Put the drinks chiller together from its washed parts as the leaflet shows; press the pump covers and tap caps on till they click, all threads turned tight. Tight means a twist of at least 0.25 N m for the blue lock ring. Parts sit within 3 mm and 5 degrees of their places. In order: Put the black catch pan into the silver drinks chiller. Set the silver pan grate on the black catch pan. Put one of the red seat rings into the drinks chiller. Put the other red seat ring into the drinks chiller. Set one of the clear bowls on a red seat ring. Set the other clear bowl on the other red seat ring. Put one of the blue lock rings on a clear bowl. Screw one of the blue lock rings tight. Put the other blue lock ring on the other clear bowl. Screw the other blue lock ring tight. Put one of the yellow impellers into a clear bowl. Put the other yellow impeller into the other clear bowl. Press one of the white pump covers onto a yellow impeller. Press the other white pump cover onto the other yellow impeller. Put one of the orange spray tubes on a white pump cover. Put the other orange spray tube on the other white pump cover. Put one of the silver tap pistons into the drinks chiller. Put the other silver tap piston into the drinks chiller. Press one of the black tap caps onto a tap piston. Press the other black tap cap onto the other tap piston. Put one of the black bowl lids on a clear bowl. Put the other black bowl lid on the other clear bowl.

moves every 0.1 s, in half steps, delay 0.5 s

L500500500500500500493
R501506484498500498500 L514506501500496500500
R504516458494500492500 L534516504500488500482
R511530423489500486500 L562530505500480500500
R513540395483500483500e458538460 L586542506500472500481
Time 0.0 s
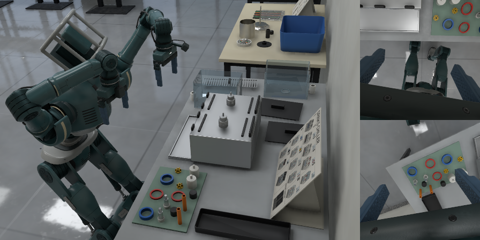C533 R428691555500600501548500588110e368651511 L475685607500600499452499412110e457646678

R514548377481500481500e452546458 L602550507500466500500
R516548373479500481500e450550460 L607552509500464500480
R516548371479500479500e452556462 L609554509500466498500
R516546371479500479500e450558464 L611554509500466498480e543544474
R514546371479500479500e453560470 L609554509500464500500
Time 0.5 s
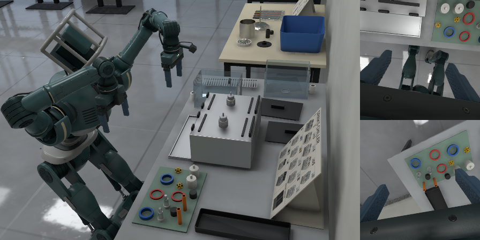C533 R429696543507600495548501588110e365654507 L484690608500600499462499408086e460647678

R514546373479500479500e457560474 L609556509500464500481e542554462
R513538389481500483500e463552482 L607556509500466498500e542558456
R510530413483500487500e473538487 L607556509500466498488e536560444
R508518448490500490500 L592548508500470498500
R503508476 L572538505500476498500
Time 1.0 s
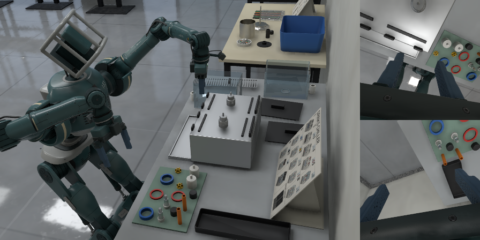C533 R434708510525594478549508587110e352668497 L513704611500600500493500400048e469656673

R500500494 L544522502500486498500
hold
hold
L500498500
hold
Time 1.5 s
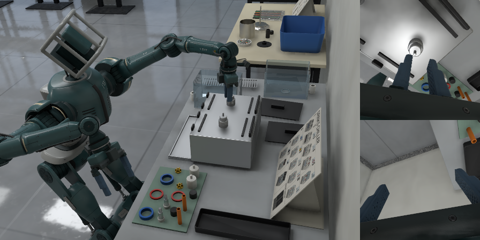C533 R437716488536587466550513586110e344680492 L537716613499600500521500402026e479671660

hold
R500502500 L500502498
R500510500e500510500 L500510498e500510500
R500524500e500522500 L500524500e500524500
R500532500e500530500 L500532500e500532500
R500524500e500524500 L500524500e500524498
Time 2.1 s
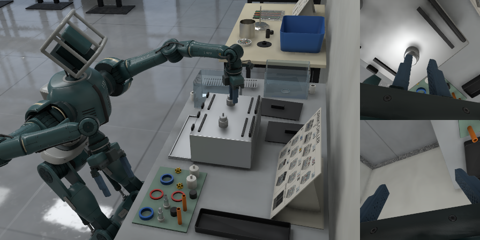C533 R437716487536587466550513585110e343680492 L543719614500600500527500404026e480675655

hold
hold
hold
hold
hold
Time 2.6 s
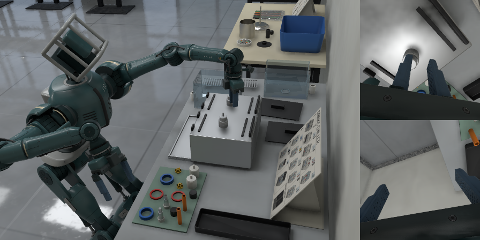C533 R437721487536587466550513585110e343684492 L543724614500600500527500404026e480679655

B502501495
B507502483
B513504468
B519506455
B523507443
B527508434
B530508428
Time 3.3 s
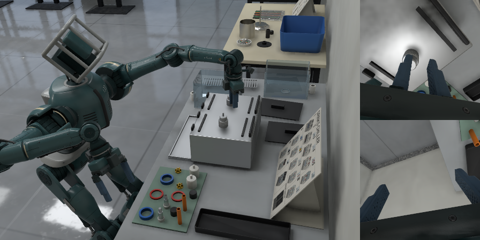C533 R436722487536587466551513585110e343685492 L543725613500600500526500404026e481680654

B531509425
B531509424
B529508427
B527507433
R500500500 B524507441
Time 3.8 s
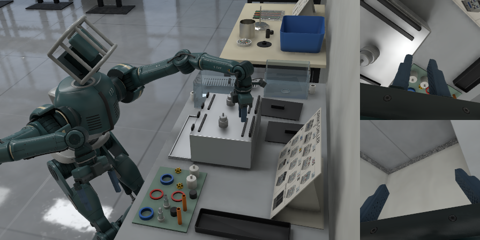C533 R422722475530587460565513575110e331685497 L549725581500600500509500400026e495680632

B520506452
B515505465
B509503478
hold
hold
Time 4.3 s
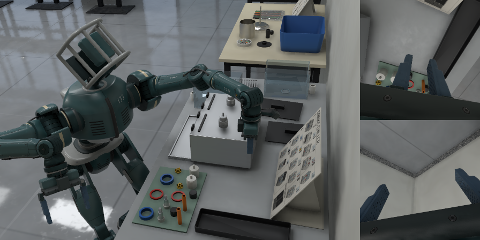C533 R397722462518587454582512555110e315685507 L548725530500600500482500402026e509680594

hold
hold
hold
hold
L500526500
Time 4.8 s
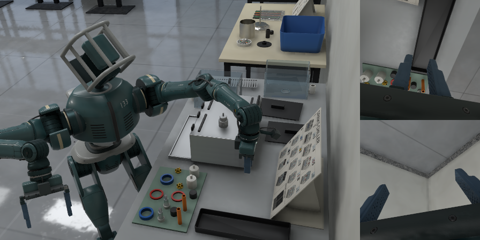C533 R386722458513587452588512545110e310685513 L543725509500600500471500404026e512680576

L500556500
L498588501e530534516
L497610499
L496622498
L497620499
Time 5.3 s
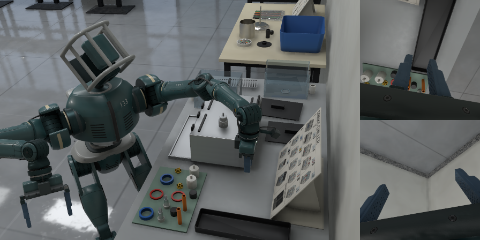C533 R386722458513587452588512545110e310685513 L543725509500600500471500404026e512680577

L498598501
L500570500
L500536500
hold
hold
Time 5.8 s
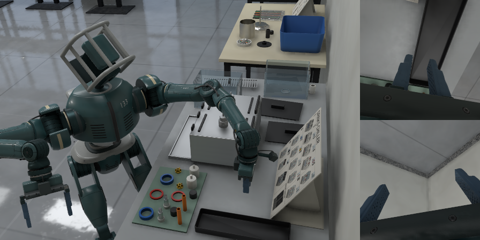C533 R386722458513587452588512546110e310686513 L543751509500600500471500404026e518689580

hold
L498520501
L498542504
L497560507501498502500
L498566508
L499572506e499528496
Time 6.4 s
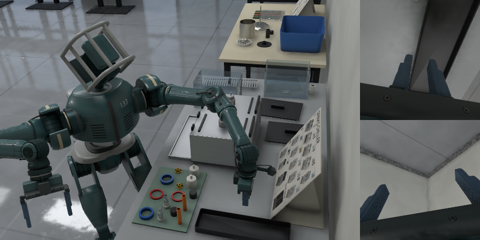C533 R386722458513587452588512545110e310686513 L542764509500600500471500404026e520696580

L499570503
L499554498
L500538500e502530499
L500518500e503520505
L501506502
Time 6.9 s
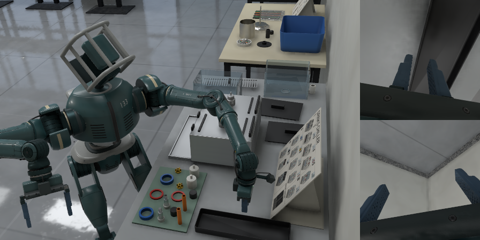C533 R386722458513587452588512545110e310686513 L542775511500600501472500404026e521701580

hold
L500500500500500500474
hold
hold
hold
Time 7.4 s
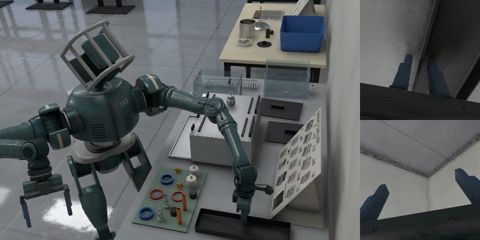C533 R386722458513587452588513545110e310685513 L542788511500600500472500404026e521708578

hold
hold
hold
hold
L497474499
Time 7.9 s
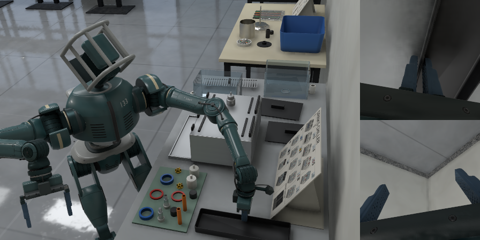C533 R386722458513587452588512545110e310685512 L542788511500600500472500404006e521708578

L493446500
L480416499497496499500
L467402501497494499500
L456398504498492501500
L445404504498490501500
L431414506498488501500e496442522
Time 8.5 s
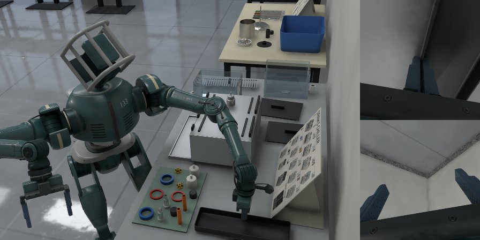C533 R386722458513587452588513545110e310685513 L542785511500600501472501404003e521708579

L421422506497486502500e491442518
L413430504497486502500
L410434504497486502500
L409434505497484502500
L411434505497484502500
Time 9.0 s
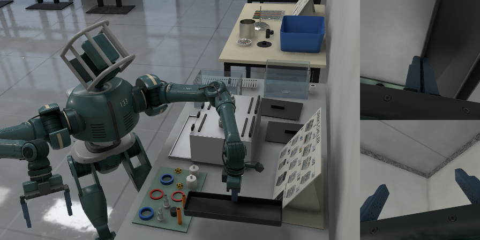C533 R386722458513587452588513545110e310685512 L531760511500600499479499402003e523693585

L410434507497484502500
L410434507497484502500
L411434505497484499500
L416438505497486499500e464454493
L427448504497488502500e468460496
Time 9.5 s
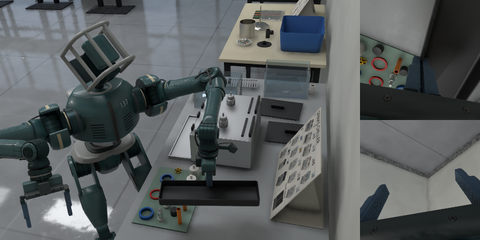C533 R386722458513587452588513545110e310685513 L510744512499600496492496400003e520680588

L446460503497490502500
L470478502
L490492500
hold
L500498500
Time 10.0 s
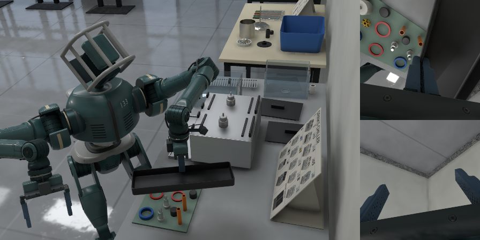C533 R386722458513587452588513545110e310685513 L484726514500600494508494400003e512669588

hold
hold
B499501501
B497503505
B495507510
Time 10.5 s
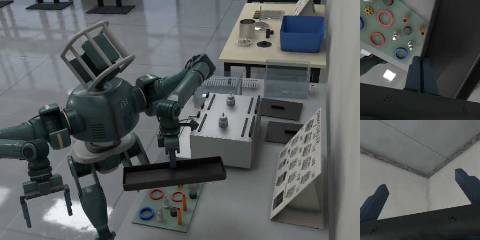C533 R386722458513587452588513545110e310685513 L479722514499600493511493401003e509665587

B492511515
B489515520
B486519525
B483522529
B481525533
B479527537
B476530542
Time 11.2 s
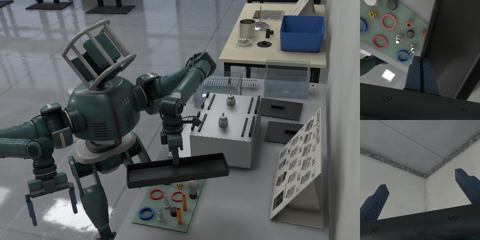C533 R391722461514587452587512548110e313685513 L482722519499600493513493401003e511665593

B475532544
B473534546
B472535549
B470537551
B470538552
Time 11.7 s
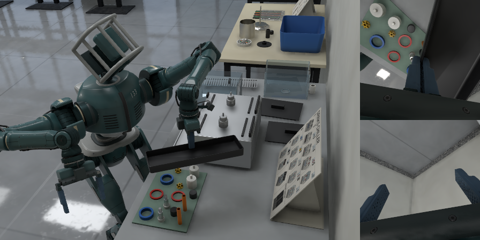C533 R413722474519587454581512557110e330685518 L497722543500600493524493403003e517665619

B469538553
B470538553
B469538553
B470538552
B471537551
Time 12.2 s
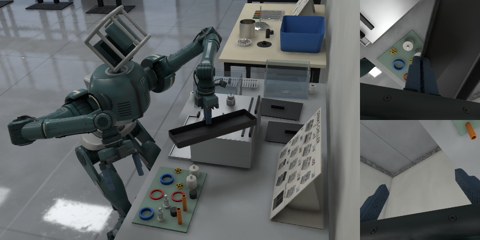C533 R440722497526587457571513569110e354685528 L513722578501600493539493408003e521665661

B472535549
B474533546
B475532543
B477530540
B479527537
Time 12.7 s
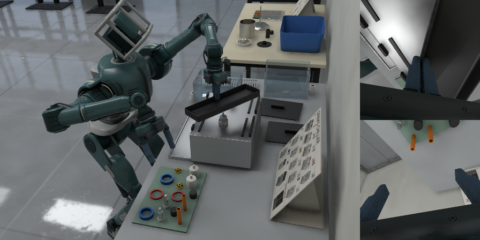C533 R469722531534587463557513581110e379685545 L525722624502600493556493417003e517665707

B482523533
B484520528
B487517524
B490514519
B493511514
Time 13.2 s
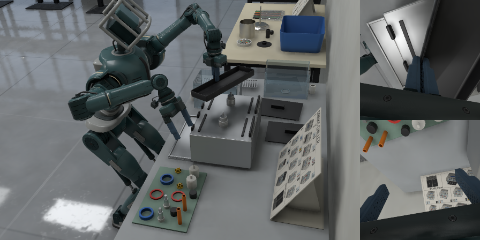C533 R491722568540587470541513591110e397685563 L528722670504600494570493429003e506665746

B495507508
hold
hold
hold
hold
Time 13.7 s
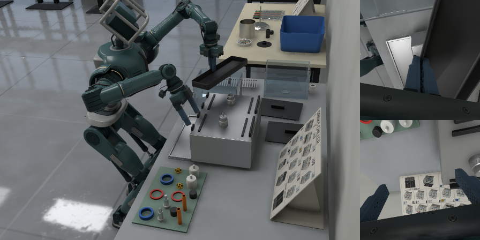C533 R499722590543587474531513594110e407685575 L526722695504600494577493437003e497665768

hold
hold
hold
E493498
E471493
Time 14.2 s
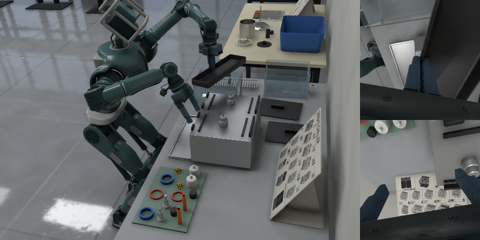C533 R500722592543587475530512595110e408685577 L526722698504600494578493438003e495665771

E439485
E405477
E377470
E362466
E360465
E372468
E397475
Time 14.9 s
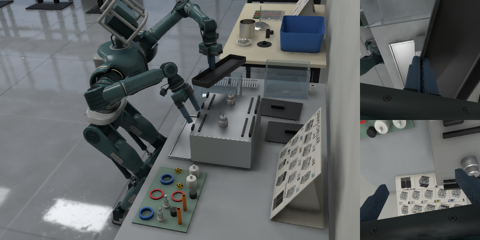C533 R500722593543587475530512595110e408685577 L526722698504600494578493438003e495665771

E432483
hold
hold
hold
hold
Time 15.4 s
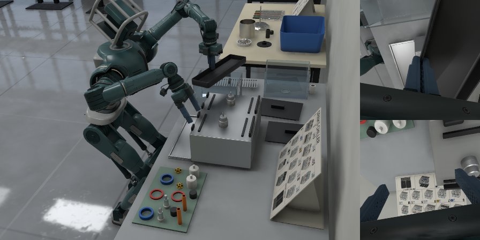C533 R500722593543587475530513595110e408685577 L526722698504600494578493438003e495665771

hold
hold
L476506505499498499500
L449514508499494499500
L421522510499492499500
L404528508499490499500
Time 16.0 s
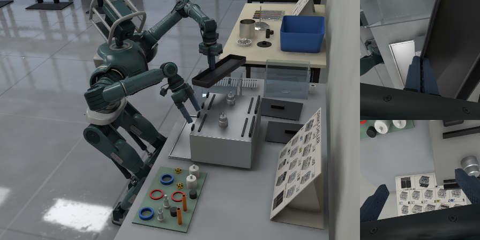C533 R500722593543587475530513595110e408685577 L526722698504600494578493438003e495665771

L397532501497486500500e478476512
L398532491497484500500e478472494
L402532474497484500500e481472470
L406532458497484497500e482472446
L418532439497484497500e483472420
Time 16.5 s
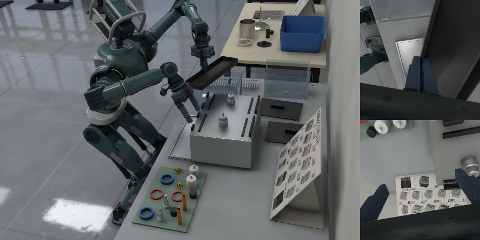C533 R500722593543587475530512595110e408685577 L514725700506600494581492441003e493663775

L434532424496484499500e485478403
L453542415496484499500e488492394
L467554414496486499500e489506390
L482568419497490497500
L492578425497492497500
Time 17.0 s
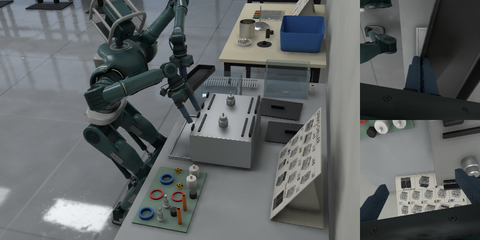C533 R500722593543587475530513595110e408685577 L488734693508599493588489454003e488656770

L498584431499492499500
L501586433496492499500
L505590437497492497500e504562420
L507590444497494497500e521582435
L506578460e532586459
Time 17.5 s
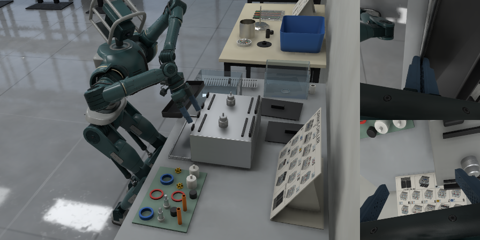C533 R500722593543587475530513595110e408685577 L478749671510599492593488465003e485656742

L505562480499498499500e532574480
L504534493e519544493
Le507514498
L503500500
hold
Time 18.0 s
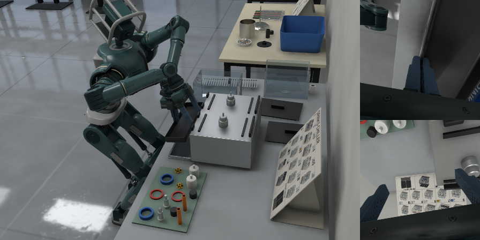C533 R500722593543587475530513595110e408685577 L478770657511599491595487472003e487671720

L503500500
L511500494499500499500e509512505
L519504488e517528508
L521508489499500499500e519532506
L517510493e514526505
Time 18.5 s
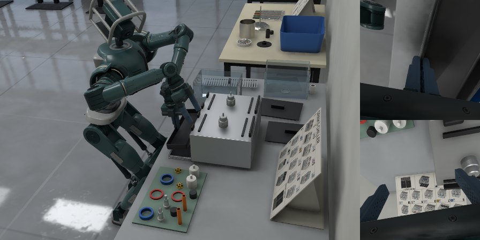C533 R500722593543587475530513595110e408685577 L479779654512599491595486472003e491681718

L508512497e510522504
L501512499e507520501
L501510499
L499508501
L496506507
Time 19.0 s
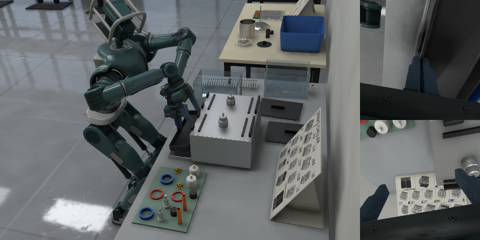C533 R500722593543587475530512595110e408685577 L482780652512599490595486473003e494686719

L492502512
L496502510503500506500
L500506503509500514500
L503510500512500516500
L503512497512500514500
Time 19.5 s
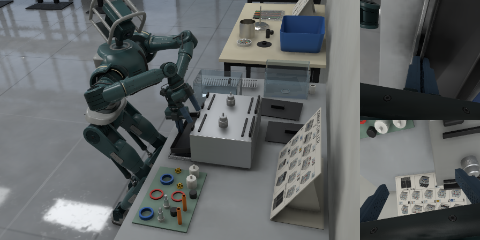C533 R500722593543587475530512595110e408685577 L483783652512599490595486473003e496691719

L503510497506500508500
L503506494
hold
hold
L501504499
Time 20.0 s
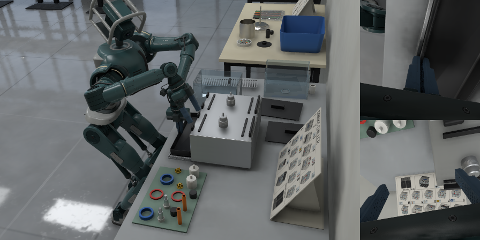C533 R500722593543587475530512595110e408685577 L482785654503600497596496472003e497694720

hold
L501506499500500500513
hold
L501504499
hold
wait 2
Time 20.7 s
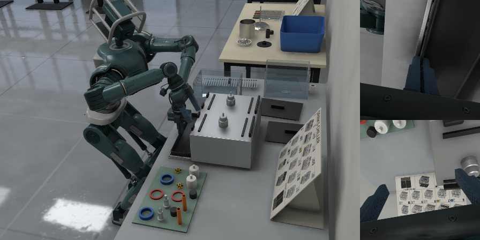C533 R500722593543587475530513595110e408685577 L483786653500600499596499472003e497697719

hold
E509500
E532500
E565500
E598500
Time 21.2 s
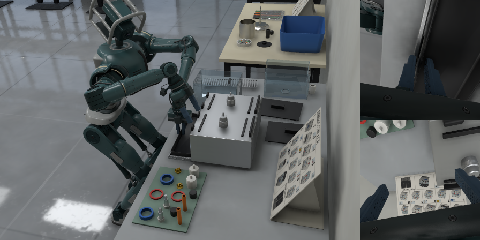C533 R500722593543587475530512595110e408685577 L483786653500600499596499472016e497697718

E620500
E626500
E614500
E586500
hold
hold
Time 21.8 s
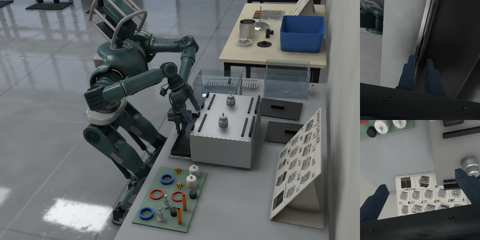C533 R500722593543587475530513595110e408685577 L483786653501600499596499472016e497697718

hold
hold
hold
hold
hold
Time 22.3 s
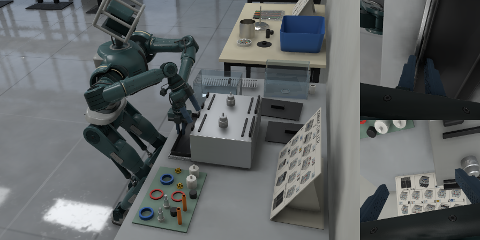C533 R500722593543587475530513595110e408685577 L483786653500600499596499472016e497697718

L500474500
L500446504
L511428517498500500500
L522428535496500500503
L537434560494498502500
L550442582492498502500
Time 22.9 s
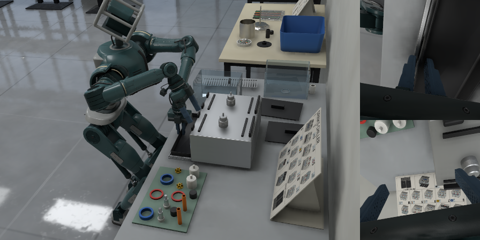C533 R500722593543587475530513595110e408685577 L483786653500600499596499472016e497697718

L559448595492498504500
L559448599492500504500e518472629
L561448601492500502500
L561448601492498502503
L561448601492498504500
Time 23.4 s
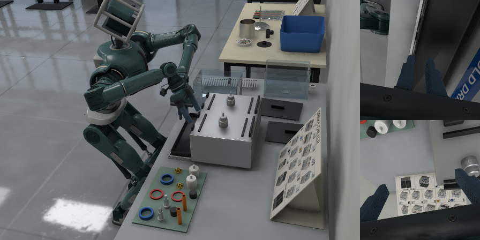C533 R500722593543587475530512595110e408685577 L488768662500600495596499473019e501687730

L561448601490498504503
L563452603490498502500e472510618
L565458605492498502500e465512608
L565472607492498502500e463522600
L567488609490498502500e461534594
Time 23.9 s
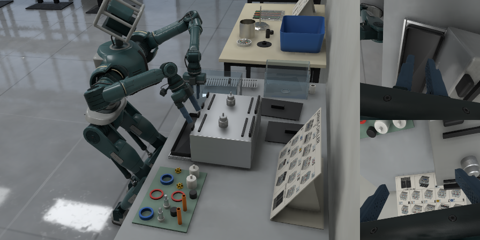C533 R500722593543587475530512595110e408685577 L504754689497599487597499474022e505681765

L567498609490498504500e462538580
L566500609490498504504e463536566
L568500611490498502500e465532556
L568502611490498502505
L568506609492498502500
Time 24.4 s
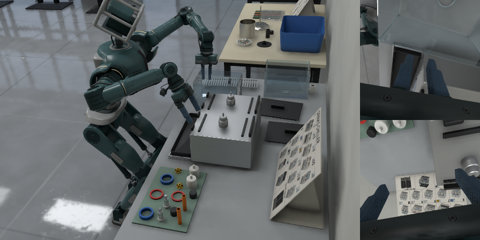C533 R500722593543587475530512595110e408685577 L519744713495598479597499475023e497684796

L565516607492498502506
L563538601490500502500
L559560593490500502504
L552574584494498500500e508524498
L546578572494498500500e512522491
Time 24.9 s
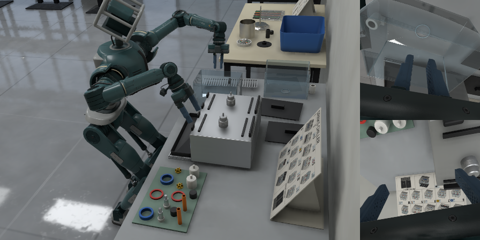C533 R500722593543587475530512595110e408685577 L536744743493595468597500477023e488694813

L532572548
L519564527498500500500
L508536510
hold
L500500500
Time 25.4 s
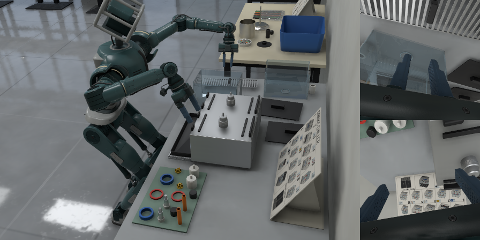C533 R500722593543587475530512595110e408685577 L553757771491591460598500478030e487701816

hold
L500502500
L496518498500498500500
L492538498500496500500
L494556500
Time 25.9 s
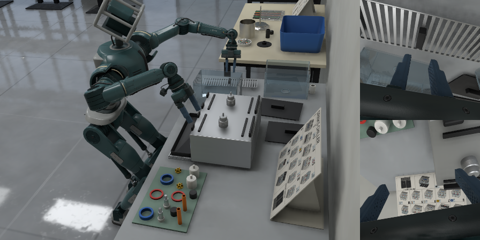C533 R500722593543587475530512595110e408685577 L556768776490590459598500478030e489706814

L498562500500498500500
L500552500
L500536500
L500518500
L500506500
hold
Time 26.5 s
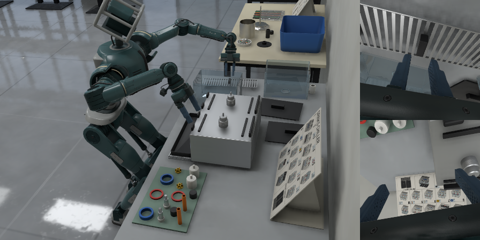C533 R500722593543587475530513595110e408685577 L555775776491591459598500480030e489708815

L498500500500500500470
hold
hold
hold
hold
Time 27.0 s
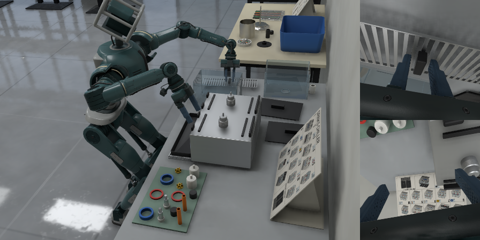C533 R500722593543587475530513595110e408685577 L555783776492591458598500480030e490711814

hold
hold
hold
L500474500
L498446498500498500500
